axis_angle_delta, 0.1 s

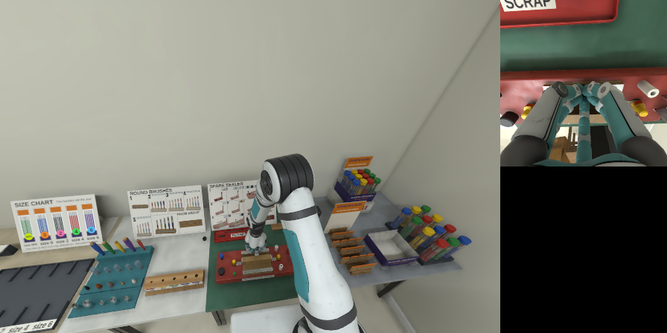R 471 98 86, 0 -1 -100, -83 -56 1, 11, tips 0 -13 147, 10 -4 146, 9 10 147, -7 12 147, -9 -3 146. Base. Camera 27 177 958, 80 -9 -59, -11 -99 0

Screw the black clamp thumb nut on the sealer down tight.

position: -0.1 0.0 -0.2; rotation: -0.04 0.12 -0.99 0.5; gripper: 1.0; thumb: 0.0 -0.2 0.0; index: 0.8 0.0 0.3; middle: -0.3 0.2 -0.1; ring: -0.4 -0.2 -0.1; little: -0.9 -0.9 0.4
base: 0.0 0.0 0.0
